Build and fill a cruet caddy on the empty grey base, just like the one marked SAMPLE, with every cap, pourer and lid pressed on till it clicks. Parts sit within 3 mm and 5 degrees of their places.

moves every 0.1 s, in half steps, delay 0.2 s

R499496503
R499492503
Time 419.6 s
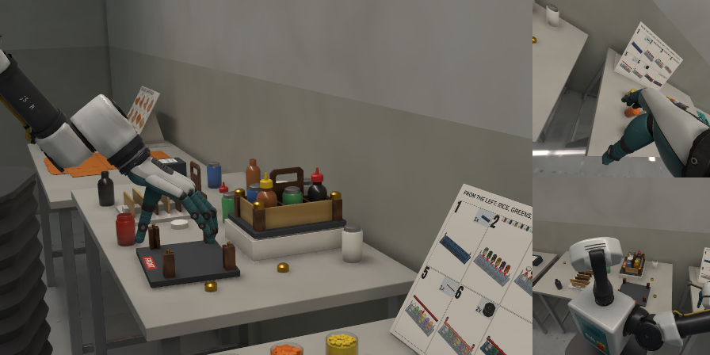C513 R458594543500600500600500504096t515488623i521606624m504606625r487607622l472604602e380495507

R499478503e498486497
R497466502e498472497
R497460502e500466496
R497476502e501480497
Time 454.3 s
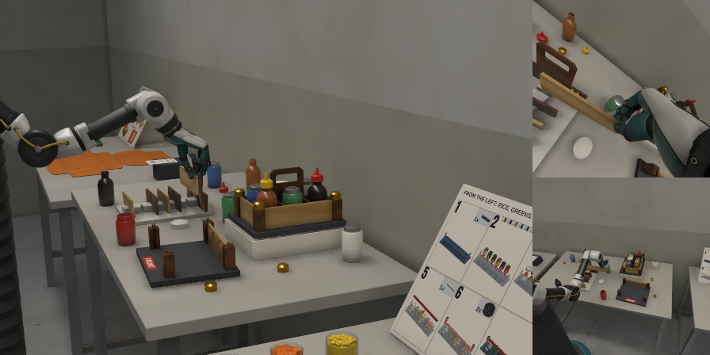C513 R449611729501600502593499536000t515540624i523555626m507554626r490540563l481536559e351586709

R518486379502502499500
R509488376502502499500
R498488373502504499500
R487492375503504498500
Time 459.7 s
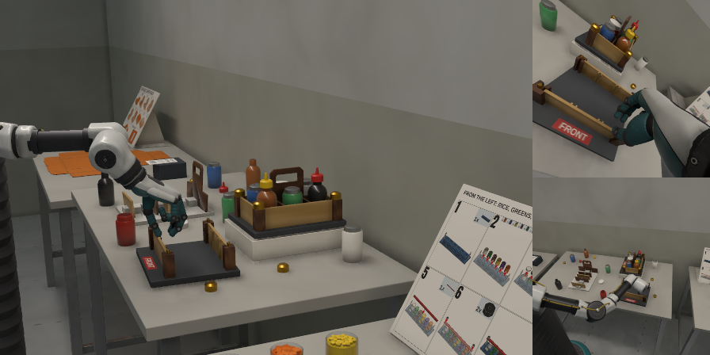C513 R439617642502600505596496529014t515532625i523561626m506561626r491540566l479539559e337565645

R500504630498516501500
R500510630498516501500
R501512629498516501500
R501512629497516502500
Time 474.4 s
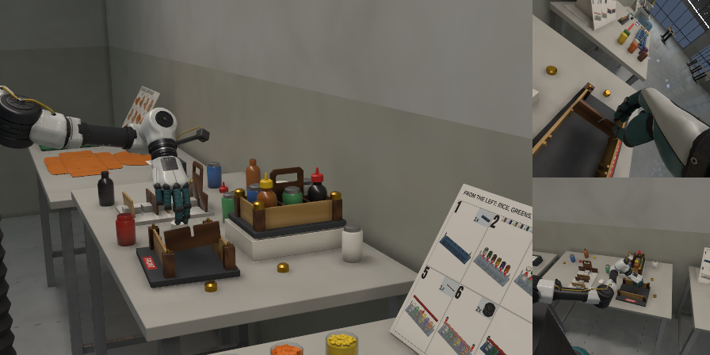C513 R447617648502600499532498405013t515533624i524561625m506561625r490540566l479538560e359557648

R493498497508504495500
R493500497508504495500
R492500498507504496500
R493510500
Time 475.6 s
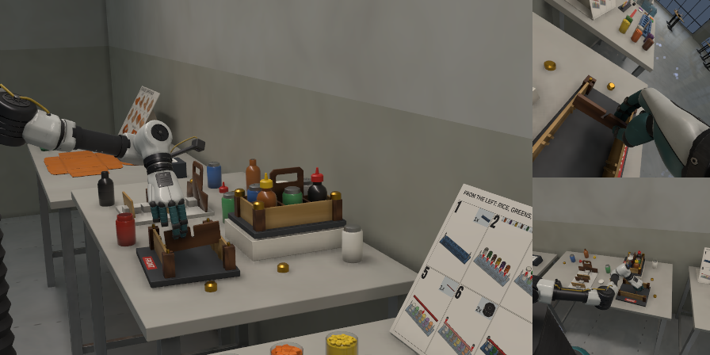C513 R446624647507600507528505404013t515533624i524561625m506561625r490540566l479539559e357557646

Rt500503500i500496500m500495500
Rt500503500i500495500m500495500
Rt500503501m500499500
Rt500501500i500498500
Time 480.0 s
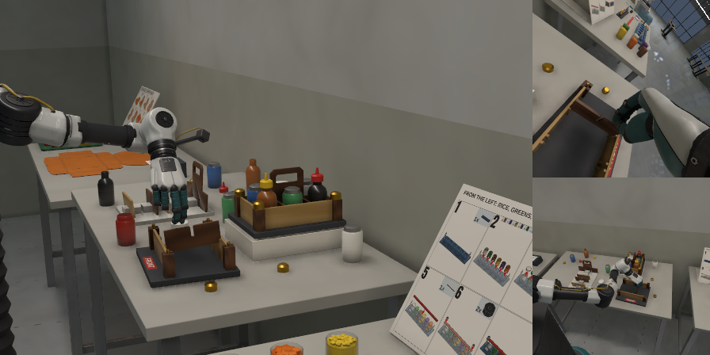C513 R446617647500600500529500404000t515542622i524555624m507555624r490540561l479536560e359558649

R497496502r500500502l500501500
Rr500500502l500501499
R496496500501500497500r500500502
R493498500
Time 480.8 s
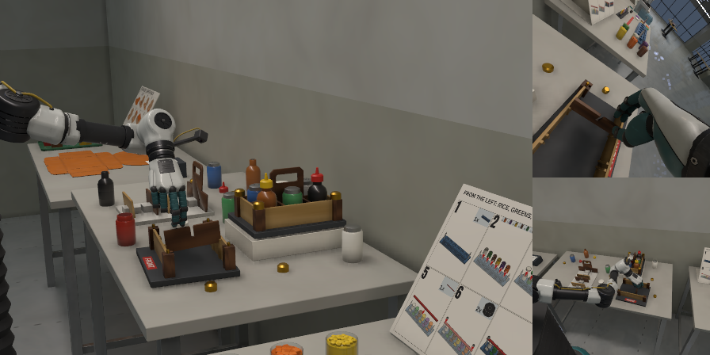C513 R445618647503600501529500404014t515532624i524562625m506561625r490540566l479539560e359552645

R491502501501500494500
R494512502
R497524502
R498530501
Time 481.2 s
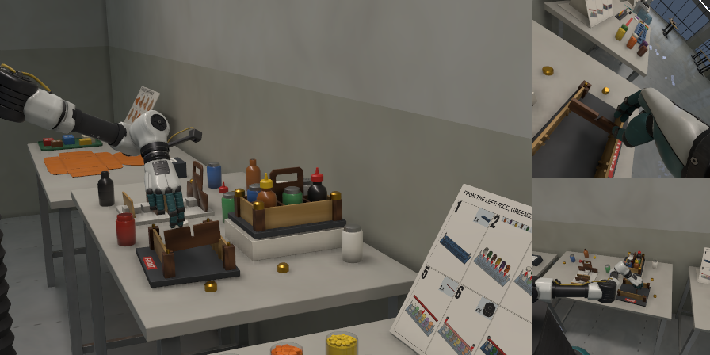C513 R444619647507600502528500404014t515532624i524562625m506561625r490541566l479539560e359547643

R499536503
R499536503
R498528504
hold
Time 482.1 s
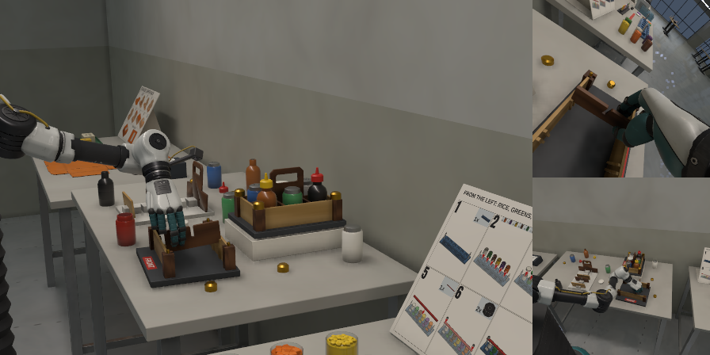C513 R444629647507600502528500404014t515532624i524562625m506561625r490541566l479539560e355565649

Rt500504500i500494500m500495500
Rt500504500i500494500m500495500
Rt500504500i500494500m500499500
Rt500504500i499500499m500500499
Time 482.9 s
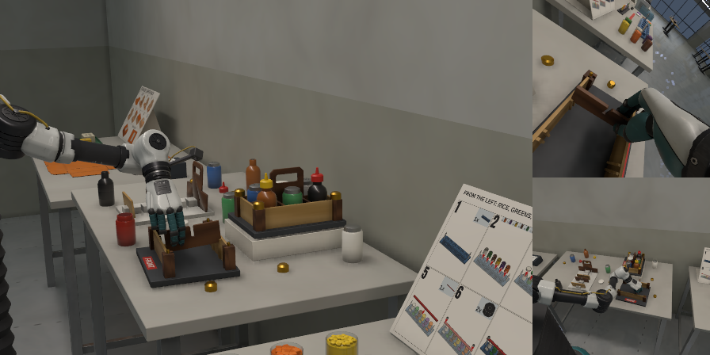C513 R444629647507600502528500404002t515539624i524555626m506555625r490541565l479539559e355565649

Rt503522490i497486494m499487494r499500497l501500497
Rl502498501
Rl501498501
Rl501499502
Rt502523490i496488496l501499502
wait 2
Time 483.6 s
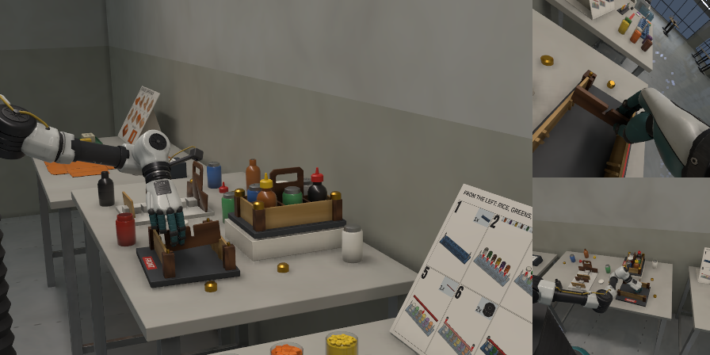C513 R444629647507600502528500404000t515539624i524554626m506554625r490540562l480537557e355565650

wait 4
R497496499
R496494498
R497494495
R497494492
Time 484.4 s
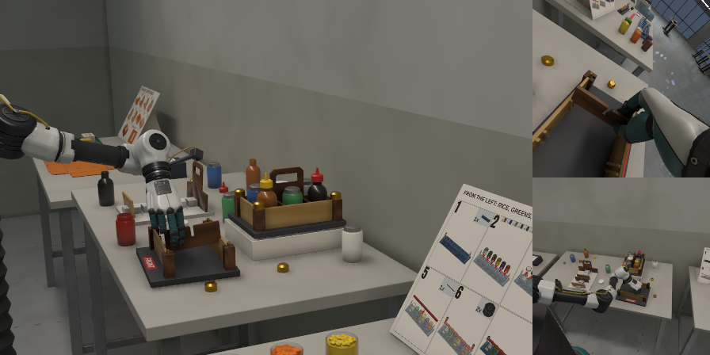C513 R445629647507600502529500404000t515539624i523554626m506554625r490540562l480537558e355564649

hold
hold
R497492495
R497490492
hold
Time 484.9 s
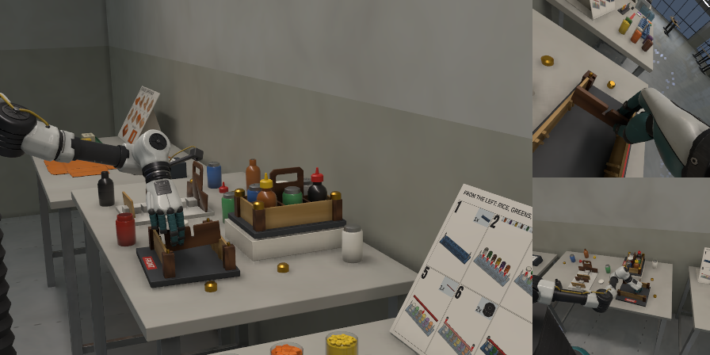C513 R445629647507600503529500404000t515538624i523553626m506553625r490540562l480537558e355564649

R498490489
hold
hold
R497490492
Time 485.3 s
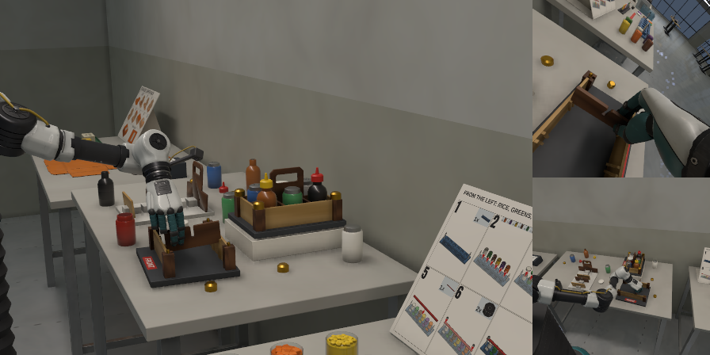C513 R445629646507600503529501404001t515537624i523552626m506552625r490540562l480537558e356563648

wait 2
R497488492
R497486492
R497484492
R497482492
R497480492
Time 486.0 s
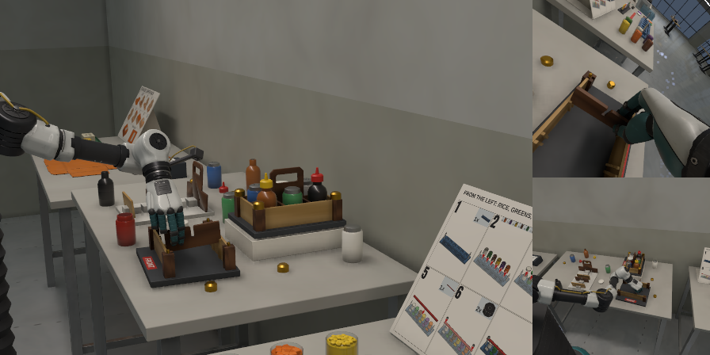C513 R445629646507600503529501404001t515536625i523552626m506552625r490540562l480537558e356563648

R497480492l501498502
hold
hold
R496484498
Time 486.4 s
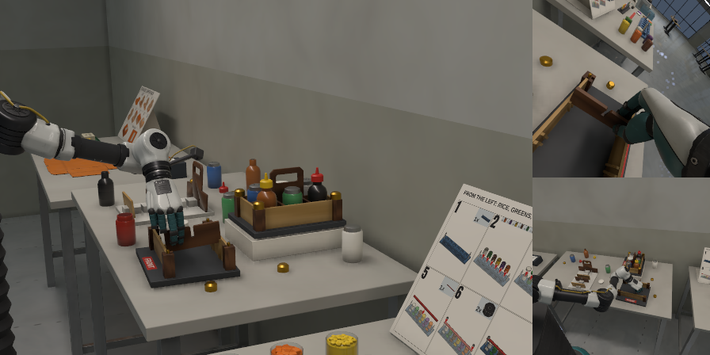C513 R445629646507600503529501404001t515536625i523552626m506552625r490540562l480535559e356562647

R497488502
R498492504
R496494505
R496496505
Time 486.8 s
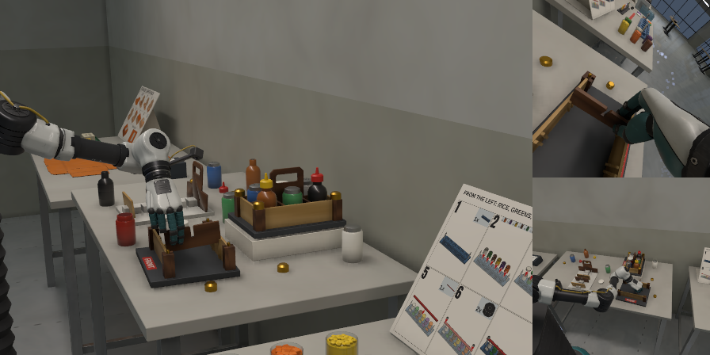C513 R445629646507600502528500404001t515537625i523552626m506552625r490540562l480534560e355563648

hold
hold
Rt501519493i498492497m499492496
Rt500506498i499497499m500497499
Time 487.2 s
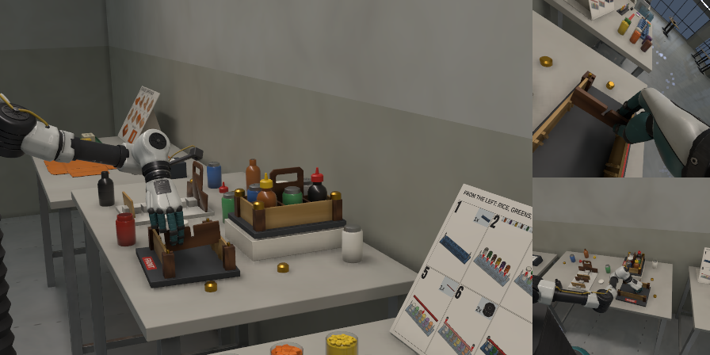C513 R445629646507600502528500404001t515537624i522553626m505553625r490540562l480534560e355564649

Rt500499500i500501500m500501500l500501500
Rt500497500i500503500m500503500l500501500
Rt500495500i500505500m500505500l501500500
Rt500493500i500509499m500508499r500500502l500501500
R497496502t500497500i501507499
Ri501504500m500503500l500502502
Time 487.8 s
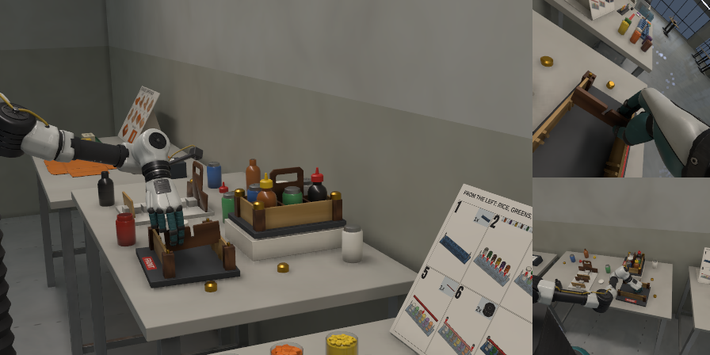C513 R444629647507600502528500404012t515532625i523559626m506559625r490540562l480535560e355564649

Ri501500500r500500502l500502500
Rr500500502l500502500
R498494501r500500502l500501500
R507486503l500501500
R516478506
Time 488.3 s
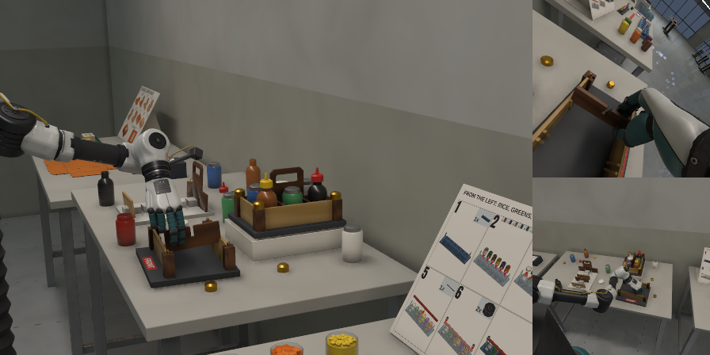C513 R444629647507600502528500404016t515531625i524562625m506562625r490541565l479538560e355563649

R520476509
R523478509l500501499
R532482510498500501500
R541488512498498504500
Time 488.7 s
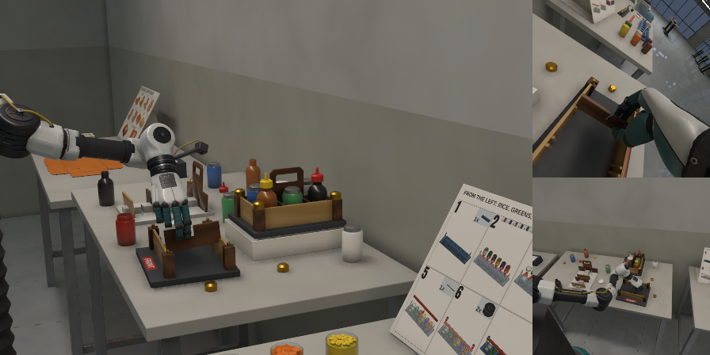C513 R449625648507600502528500404016t515531625i524562625m506562625r490541566l479538560e358566653

R546494516497496507500
R546494516497496507500
R538494516496498505500
R529494512
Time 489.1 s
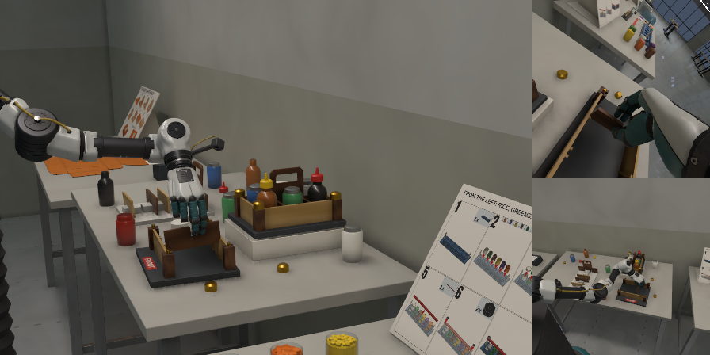C513 R459623650503600502530501405016t515531624i524562625m506562625r490541566l478539559e367569673

R524494511497498502500
R513494509
R500494507500498500500
hold
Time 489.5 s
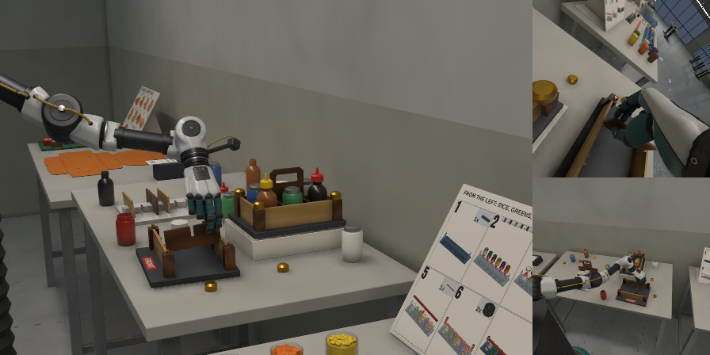C513 R465623653500600500531500405016t515531624i524562625m506562625r490541566l478539559e377561689

hold
hold
hold
R492494498500502496500
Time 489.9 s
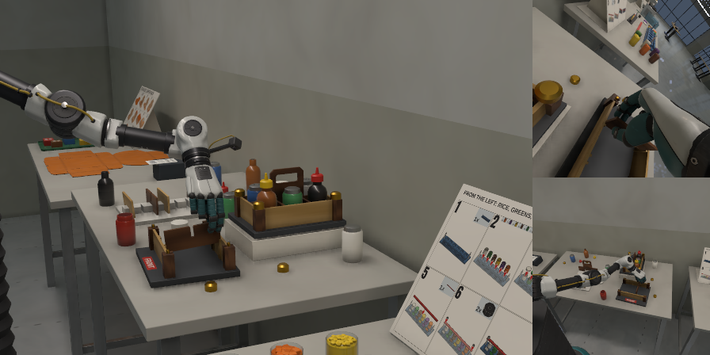C513 R465623652500600500532500405016t515531625i524562625m506562625r490541566l478539559e376562689

R489494498502502492500
R487494499504500488500
R488496500505500490500
R488496500504500491500
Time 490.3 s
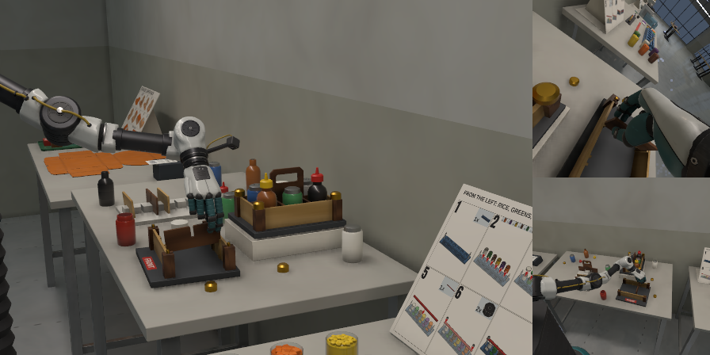C513 R464623652505600501531499405016t515531625i524562625m506562625r490541566l478539559e372567682

R491496501504500491500
R491496501
hold
hold
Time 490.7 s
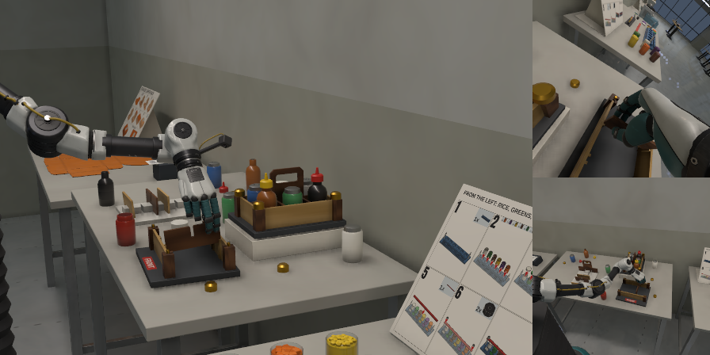C513 R463623652511599503531500405016t515531625i524562625m506562625r490541566l478539559e368570674

hold
Rt500506500i500495500m501495500
hold
Ri500495500m500495500
Rt500505500i500495500m500495500
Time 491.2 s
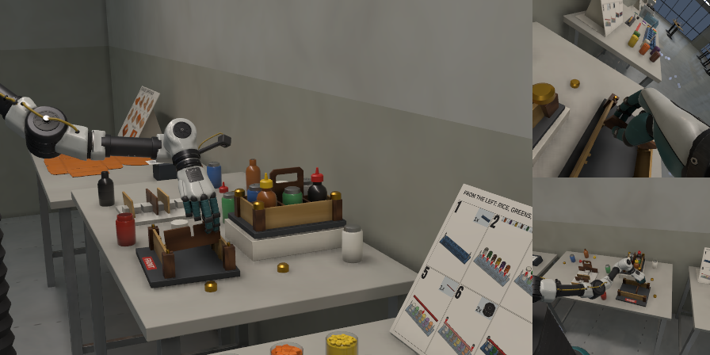C513 R463623652511599503531500405009t515535625i524559626m507558625r490541566l478539559e368570674

Rt500505500i500495500m500495500
Rt500500499i500497500m500497500
Rt501512496i498495498m499495497r500500499l501500499
Rt503524490i497490495m499490494r500500497l501500497
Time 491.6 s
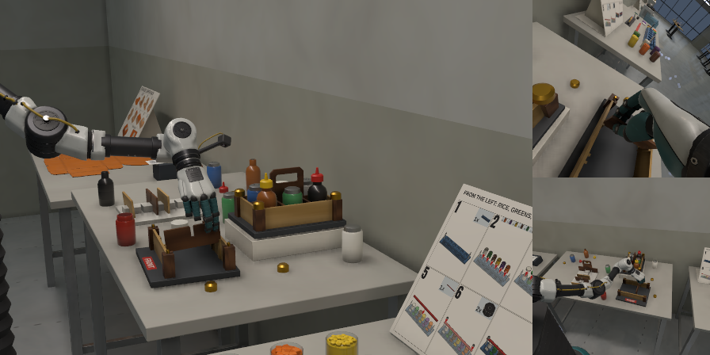C513 R463623652511599503531500405003t515537625i524555626m507555626r490541566l478539559e368570674

R497496502t504532485i496486493m499487492
Rr500500497
Ri497485493m498486492r500500497l501501497
Rl502498501
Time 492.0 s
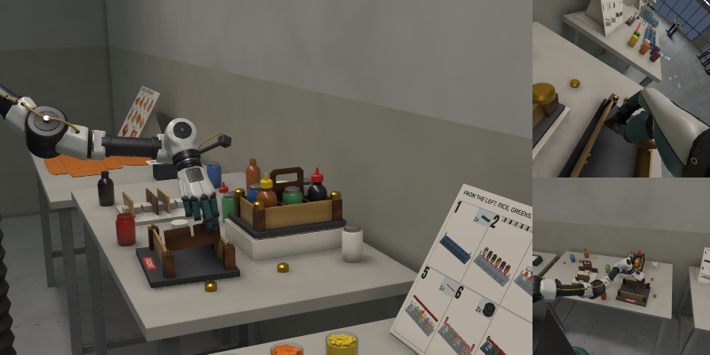C513 R463623652511599503531500405000t515539624i522555625m508554625r490540563l479539557e368570675

hold
hold
Rl502498502
Rl502498502
Ri499485494l502498502
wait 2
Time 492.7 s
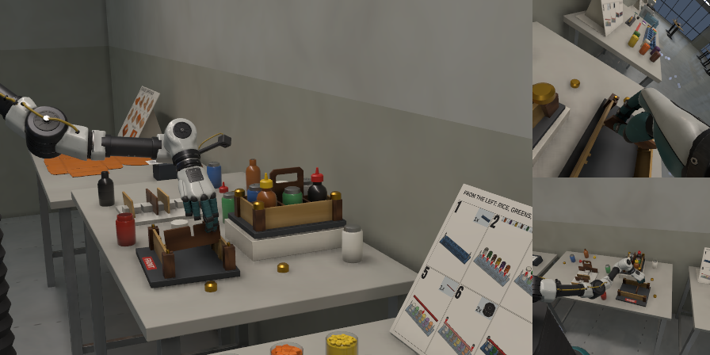C513 R463623652511599503531500405000t515539624i522555625m507554625r490540561l481535558e368570675

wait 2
R497498502
R497500502
R497504502
R497506502
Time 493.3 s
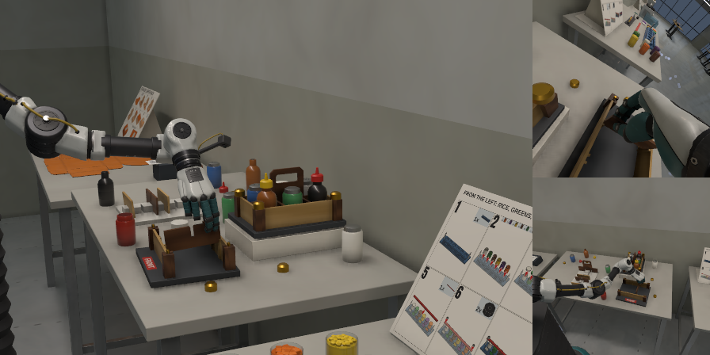C513 R463623652511599503531500405000t515539624i525554625m507554625r490540561l481535559e368570675

R497510502
R497512502
R497514502
R498518504
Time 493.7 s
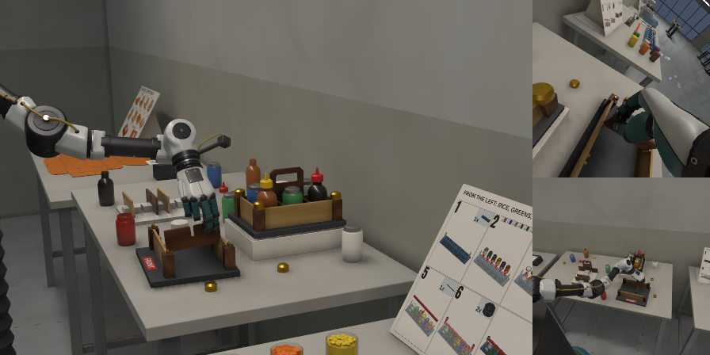C513 R463623652512599503531500405000t515539624i525554625m507554625r490540561l481535559e368570675

hold
hold
hold
R497518502
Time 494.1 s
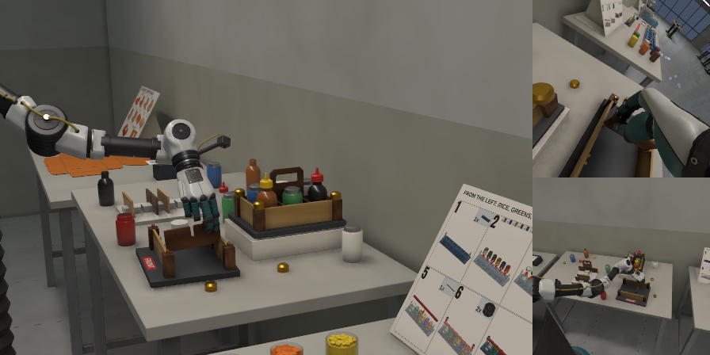C513 R463624652512599503531499405000t515539624i525554625m507554625r490540561l481535559e369569676

R497520499
R497522499
R498522501
R495522508
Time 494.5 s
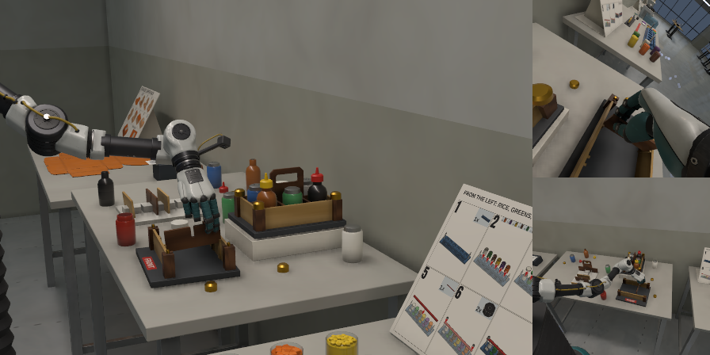C513 R464624651512599503531499405000t515539624i525554625m507554625r490540561l481535559e369569677

R494522513l500500501
R494524516
R492524517501498502500
Rt503524489m498488494
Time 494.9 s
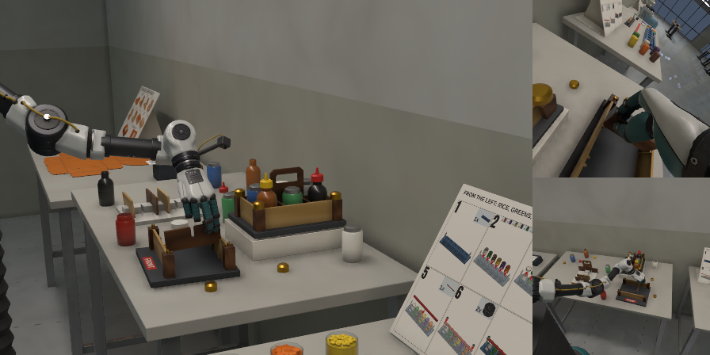C513 R464624651512599503531499405000t515540624i525555626m507554625r490540561l481534560e369570677

Ri497488495
R495524508
R498524504
R497520502
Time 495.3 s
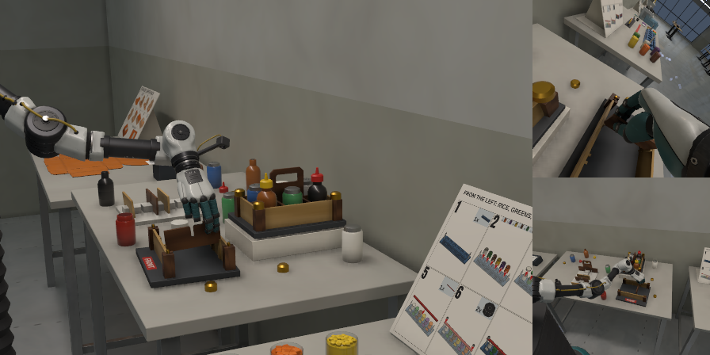C513 R463624652513599503531499405000t516540624i525555626m507555625r490541561l480534560e368570676

hold
hold
R496506505t501513496i498494498m499494498
R496496505t500501500i500499500m500499500l500501500
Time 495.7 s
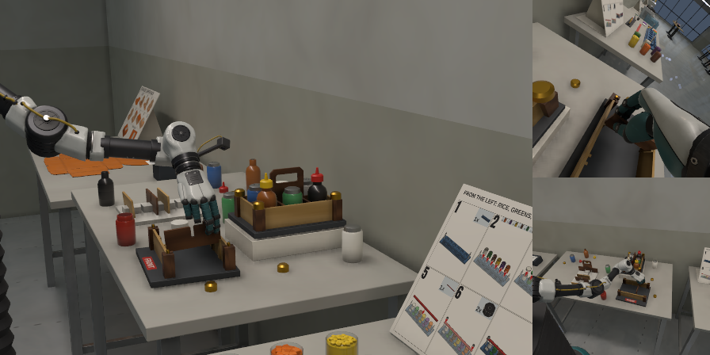C513 R464625652512599503531499405000t516540624i526555626m507554625r490541561l480534560e368570676

R498488504t500498500i500502500m500502500l500501500
R497480502t500496500i500504500m500504500l501500500
R496476500t500496499i500505499m500504499l501499500
R494476499
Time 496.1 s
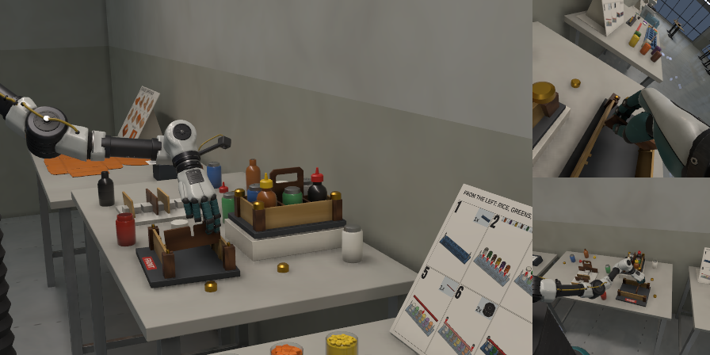C513 R464623652511599504531500405006t515537624i526557626m507557625r490541561l480535559e368570674

R496476498t500498500i499503500m500502500r500500502l500501500
R498478497500498500500i499501501r500500503
Rm499501501r500501503
R496494500i499499500r500500502l500502500
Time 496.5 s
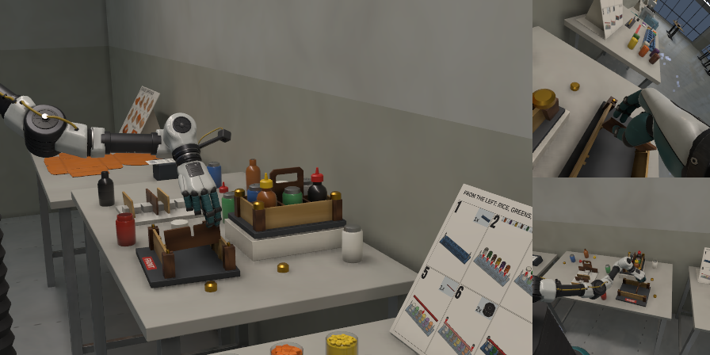C513 R464619652512599504532500405013t515533624i525562626m507560625r490540562l480535560e368568672

Rr500500502
R496494500
Rt500504500i500494500m500495500r500499502l500503500
hold
Ri500493500m500495500r500500501
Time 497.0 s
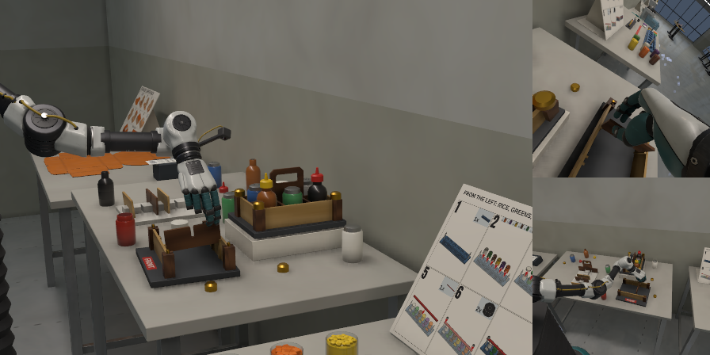C513 R464619651511599504532500405012t515533624i524561626m506560625r490541565l479537560e368568672

Rt500504500i499494499m500495500
Rm500495500
Rt500504500
Rt500506498i499496499m500497498r500500499l500500499
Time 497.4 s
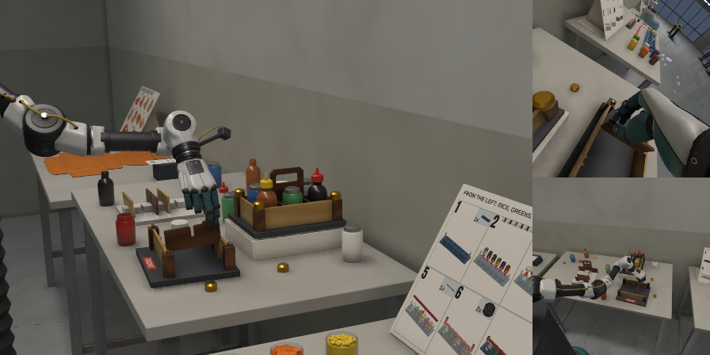C513 R464618651511599504532500405000t515538624i524553626m506554626r490540566l479539560e368568672

Rr500500498
Rt500507498i499495499m499496498l500500498
Ri499496499r500500498
Rt501507498l500500498
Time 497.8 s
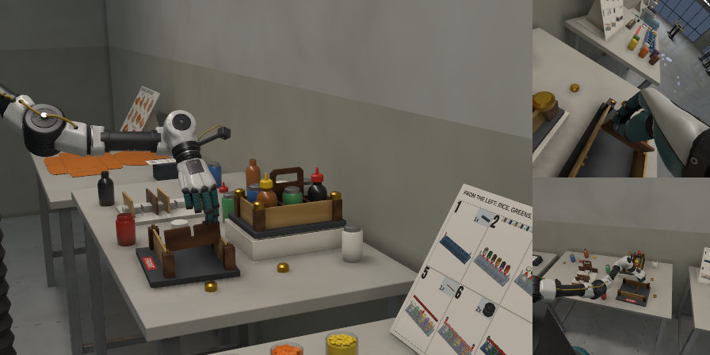C513 R464618651511599504532500405000t515541624i523550625m507551624r490540565l479539559e368568672

Rt501508497i499496498m500496498r500501498
Rt501509497i499495498
Rt501510497m500495498l502497501
Rt501509497
hold
Rl502498502
Rl502498503
